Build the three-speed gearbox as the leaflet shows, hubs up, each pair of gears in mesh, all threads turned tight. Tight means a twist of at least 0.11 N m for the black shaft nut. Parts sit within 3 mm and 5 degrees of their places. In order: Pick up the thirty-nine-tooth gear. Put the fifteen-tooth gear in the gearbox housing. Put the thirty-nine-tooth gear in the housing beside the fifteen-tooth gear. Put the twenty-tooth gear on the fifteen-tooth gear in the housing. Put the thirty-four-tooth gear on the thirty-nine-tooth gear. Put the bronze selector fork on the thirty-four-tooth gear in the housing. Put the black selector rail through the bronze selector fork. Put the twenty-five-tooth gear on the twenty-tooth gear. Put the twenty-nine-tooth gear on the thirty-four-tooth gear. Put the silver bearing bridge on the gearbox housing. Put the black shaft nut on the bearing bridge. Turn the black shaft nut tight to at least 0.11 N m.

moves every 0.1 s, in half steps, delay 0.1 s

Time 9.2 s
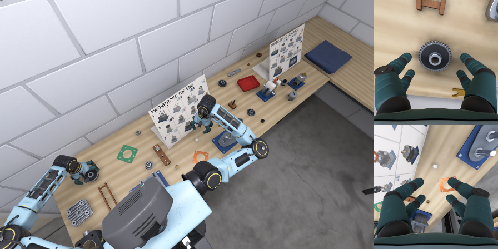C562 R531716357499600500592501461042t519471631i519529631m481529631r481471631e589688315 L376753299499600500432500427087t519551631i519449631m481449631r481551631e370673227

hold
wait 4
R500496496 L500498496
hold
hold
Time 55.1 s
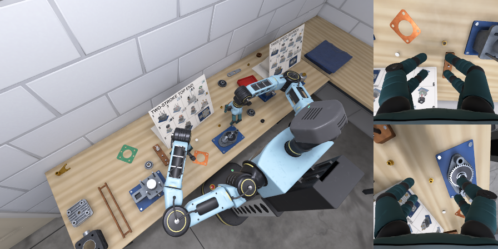C562 R582731392499600499522499403075t519454631i519545631m481546631r481455631e657681414 L505721321500600500424500435031t518524631i519477631m481476631r481524631e502670245

R543512670502550500500
R540516660502548500500e544492497
R537520642502544500500
R531526614502536500500
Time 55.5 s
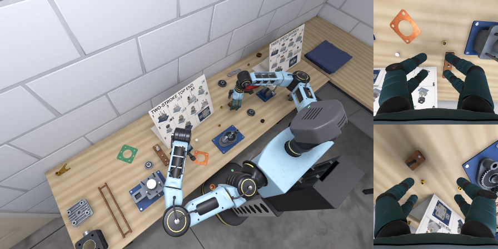C562 R589733418500600499495499400075t519454631i519545631m481546631r481455631e666680414 L505721321500600500424500435031t518524631i519477631m481476631r481524631e502670245

R523532581502528500500
R515532551502520500500
hold
hold
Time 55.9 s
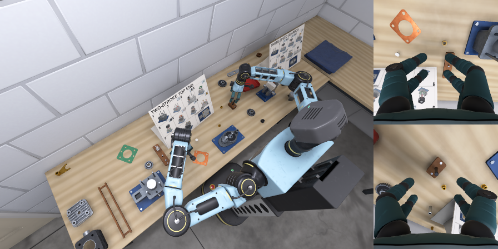C562 R592737431500600499480499402075t519454631i519545631m481546631r481455631e667681414 L505721321500600500424500435031t518524631i519477631m481476631r481524631e502670245

hold
R502500500502500500500
hold
hold
B503500500
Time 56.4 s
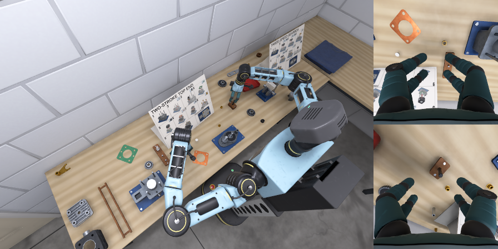C562 R592738432500600500479500402075t519454631i519545631m481546631r481455631e667681414 L505721321500600500424500435031t518524631i519477631m481476631r481524631e502670245

B513499500
B527498500
B538497500
B544496500
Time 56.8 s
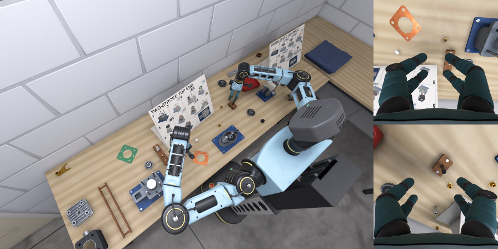C562 R589738437500600500479500402075t519454631i519545631m481546631r481455631e661681422 L501720326499600500424500435031t518524631i519477631m481476631r481524631e496670253

B544496500
B539497500
B529498500
B516499501
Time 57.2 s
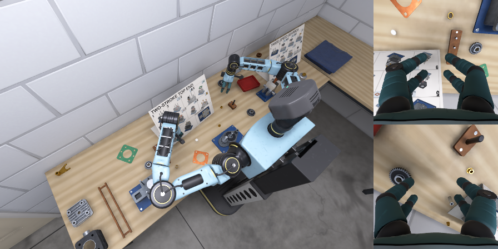C562 R578739454500600499479500402075t519454631i519545631m481546631r481455631e653681436 L491721344500600499424499435031t518524631i519477631m481476631r481524631e487671267

hold
hold
hold
hold
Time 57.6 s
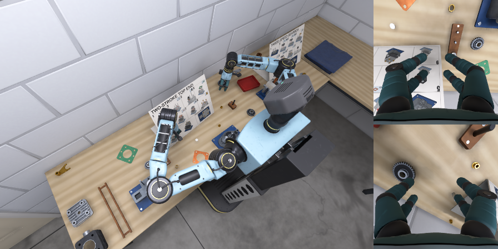C562 R577738455500600500479500402075t519454631i519545631m481546631r481455631e652681437 L490720344499600500425500434031t518524631i519477631m481476631r481524631e487671268

hold
hold
hold
hold
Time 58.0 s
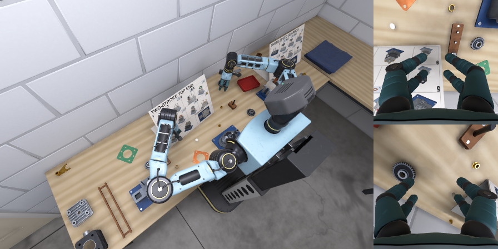C562 R577739456500600500479500402075t519454631i519545631m481546631r481455631e652681437 L490721345500600500424500434031t518524631i519477631m481476631r481524631e486670268

R504486504500510500500
R505476512500520500500
R508480528500530500500
R513492543500538500500
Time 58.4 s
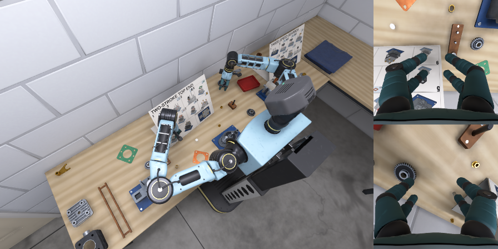C562 R577736457500600500473500404075t519454631i519545631m481546631r481455631e652680438 L490721344500600500424500434031t518524631i519477631m481476631r481524631e486670268

R518510565500552500500
R523526581500564500500
R526538591502570500500
R526546591502572500500
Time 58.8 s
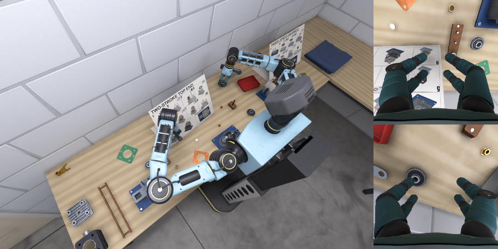C562 R580738467500600499447499415075t519454631i519545631m481546631r481455631e650681438 L490721344500600500424500434031t518524631i519477631m481476631r481524631e486670268

R523554577502568500500
R518560559502564500500
R512560535502554500500
R507554520502542500500
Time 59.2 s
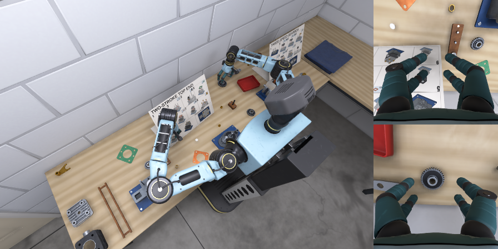C562 R583747479500600499420500441075t519454631i519545631m481546631r481455631e647685438 L490721345500600500424500434031t518524631i519477631m481476631r481524631e486670268

R505536508502526500500
hold
hold
hold
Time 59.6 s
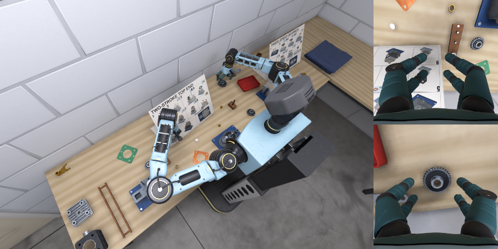C562 R583752481500600500412500453075t519454631i519545631m481546631r481455631e646686437 L490721344500600500424500434031t518524631i519477631m481476631r481524631e486670268

R502500498
hold
R500502498
R498516496
R496532494
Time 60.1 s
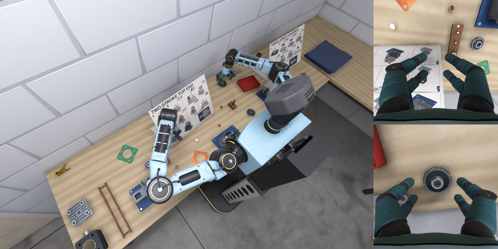C562 R583753481500600500412500453075t519454631i519545631m481546631r481455631e646687437 L490721344500600500424500434031t518524631i519477631m481476631r481524631e486670268

R496544494500500502500
R498546496
R500542498
R502532498
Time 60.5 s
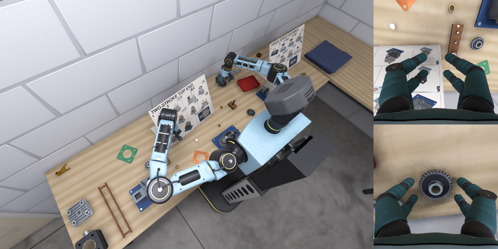C562 R583760480500600500412500453075t519454631i519545631m481546631r481455631e644690437 L490721344500600500424500434031t518524631i519477631m481476631r481524631e486670268

R502520498
hold
hold
Rt500507500i500494500m500493500r500507500
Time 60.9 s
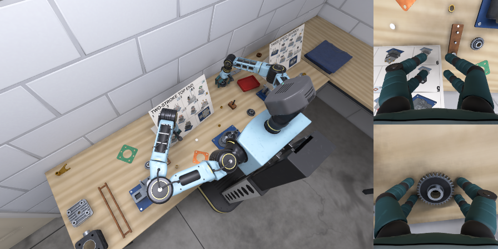C562 R583763480500600500412500453076t519454631i519545631m481546631r481454631e644691436 L490721344500600500424500434031t518524631i519477631m481476631r481524631e486670268

Rt500513500i500488500m500487500r500513500
hold
Rt500508500i500492500m500494500r500507500
Rt500508500i500487499m500486499r500513499
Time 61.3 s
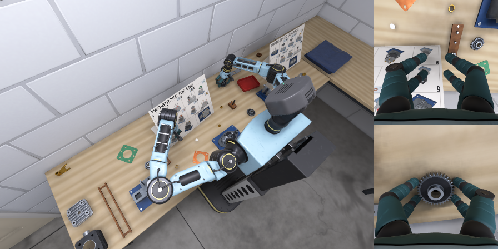C562 R583763480500600500412500453059t519463631i519538631m481538631r481462631e644691436 L490721344500600500424500434031t518524631i519477631m481476631r481524631e486670268

Rt500517497i500474495m500472494r500527494
Rt500524494i500464489m500462488r500538489
R502498498r500536489
R502492500i500465490
R502484500t499522495
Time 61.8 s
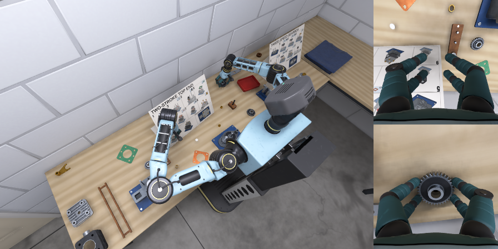C562 R583763480500600500412500453055t519465630i519536631m481536631r481464631e644691436 L490721344500600500424500434031t518524631i519477631m481476631r481524631e486670268

R502476498
R502468498
R502468496
R502472498
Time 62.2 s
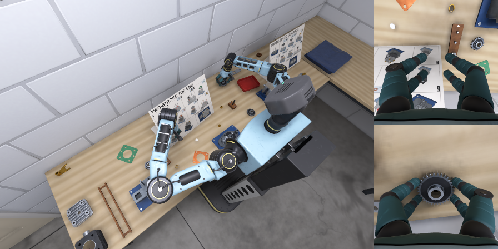C562 R583759480499600500412500453055t519465630i519536631m481536631r481464631e645689437 L490721344500600500424500434031t518524631i519477631m481476631r481524631e486670268

hold
hold
hold
hold
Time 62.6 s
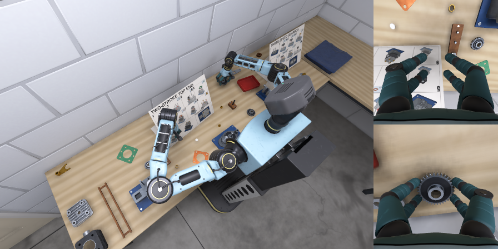C562 R583757480499600500412499453055t519465630i519536631m481536631r481464631e645688437 L490721345500600500424500434031t518524631i519477631m481476631r481524631e486670268

R502476498502504500500
R504454496502510500500
R512422495500516500500
R524400492500522500500
R543384485500526500500
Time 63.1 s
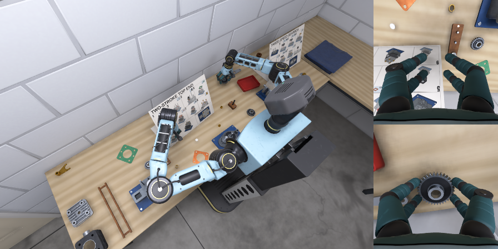C562 R584750480500600501409500458055t519465630i519536631m481536631r481464631e648685437 L490721345500600500424500434031t518524631i519477631m481476631r481524631e486670268

R569382480500530500500
R598396472500532500500
R622412466500534500500
R642434461500534500500
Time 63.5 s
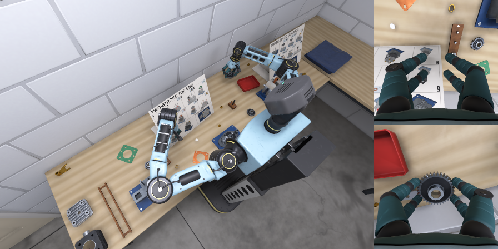C562 R594732477499600501404500474055t519465630i519536631m481536631r481464631e663679435 L490721345500600500424500434031t518524631i519477631m481476631r481524631e486670268

R655450456498536500500
R661460454498536498500
R663464451498538498500
R665466451498538498500
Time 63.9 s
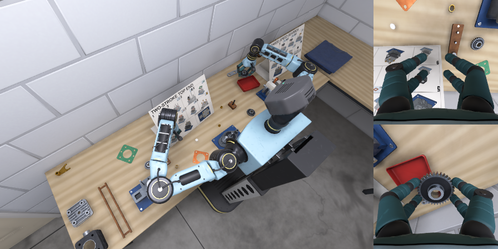C562 R618724471499600502400499493055t519465630i519536631m481536631r481464631e684675424 L490721345500600500424500434031t518524631i519477631m481476631r481524631e486670268

R665466451500538500500 L500500498
R663466451500536500500e595482388
R657468454500534498500
R644470457498532498500
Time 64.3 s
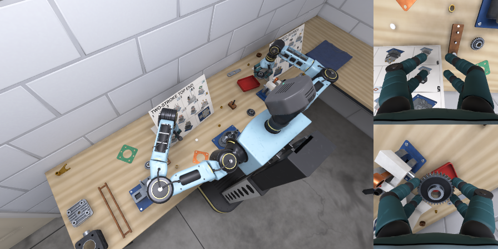C562 R644719463499600502401499513055t519465630i519536631m481536631r481464631e700672406 L490721345500600500424500434031t518524631i519477631m481476631r481524631e486670268

R626476462498528500500
R600478469498522500500
R575484477500518500500
R547488485
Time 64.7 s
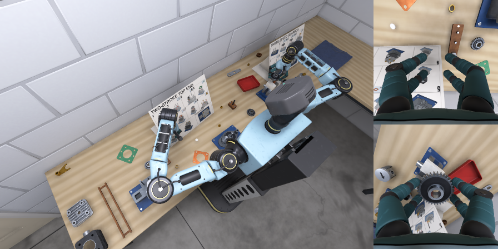C562 R663716458499600502404499528055t519465630i519536631m481536631r481464631e707670393 L490721345500600500424500434031t518524631i519477631m481476631r481524631e486670268

R523492490500506498500
hold
hold
hold
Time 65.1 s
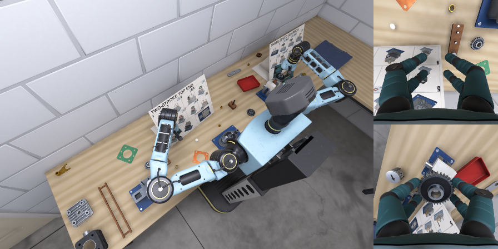C562 R668715457500600502405499531055t519465630i519536631m481536631r481464631e707670391 L490721345500600500424500434031t518524631i519477631m481476631r481524631e486670268

hold
hold
hold
R500498496
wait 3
B500502500
B500507500
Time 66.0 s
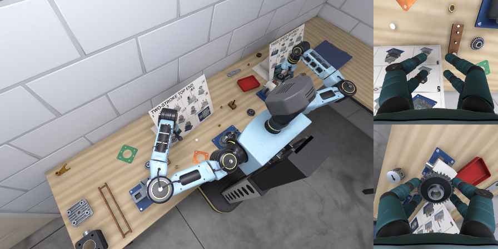C562 R668715456500600501405500531055t519465630i519536631m481536631r481464631e707670391 L490721345499600500424499434031t518524631i519477631m481476631r481524631e486670268

B500514500
B500522500
B500530500
B500538500
